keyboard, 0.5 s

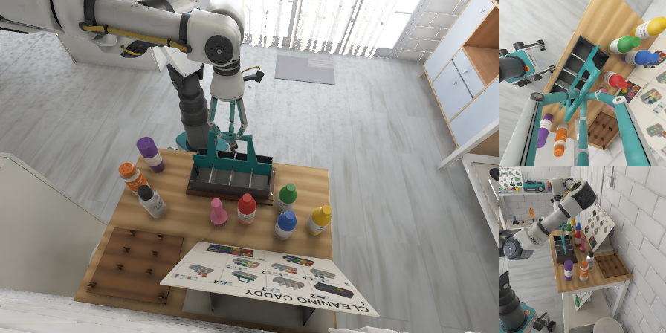R -38 527 433, 1 99 -11, -11 -11 -99, 3, tips 0 -13 198, 3 4 199, -4 4 199. Base. Camera 782, 3 84 54, 100 -3 0

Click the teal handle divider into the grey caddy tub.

> f43 z67 thumb 0 0 -1 index -3 -1 -1 middle 0 0 -1
